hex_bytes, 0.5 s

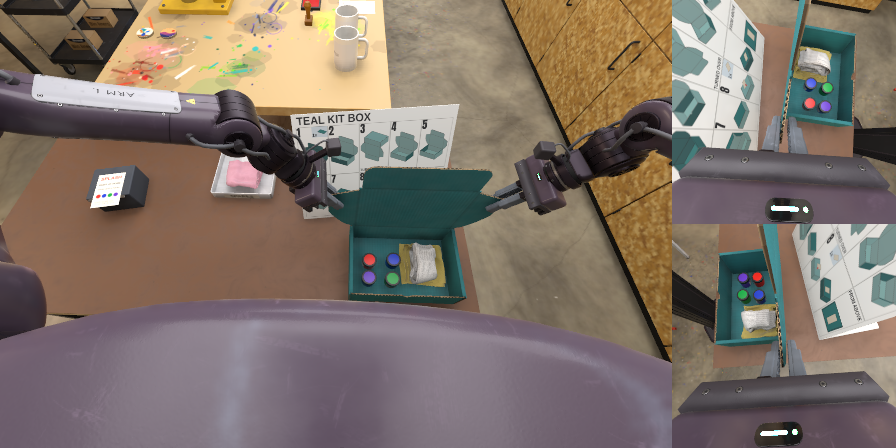R 352 532 318, -55 84 1, 3 0 100, 10. L 2 532 325, 54 84 2, 4 0 -100, 10. Base. Camera 740, 0 89 45, 100 0 0

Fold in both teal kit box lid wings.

800800800800800800E8381A8AD805A238074C2E88800800800
